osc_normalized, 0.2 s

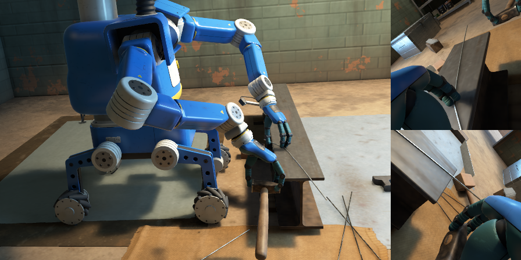R 417 -343 210, -7 -10 -99, 99 -13 -5, 58, tips 15 11 125, 25 79 125, 0 89 126. L 479 -27 212, -5 -18 -98, -63 77 -11, 61, tips 15 -10 125, 21 -85 126, 4 -86 125. Base. Camera 379 -1467 784, -12 94 -33, 99 10 -8

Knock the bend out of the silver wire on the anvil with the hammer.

[0.000, 0.000, 0.000, 0.000, 0.000, 0.000, 0.10, 0.000, 0.000, 0.000, 0.000, 0.000, 0.000, 0.000, 0.000, 0.000, -0.009, 0.030, 0.001, -0.002, 0.005, -0.133, -0.22, 0.000, 0.000, 0.000, 0.000, 0.000, 0.000, 0.000, 0.008, -0.001, 0.000, 0.000, 0.000]
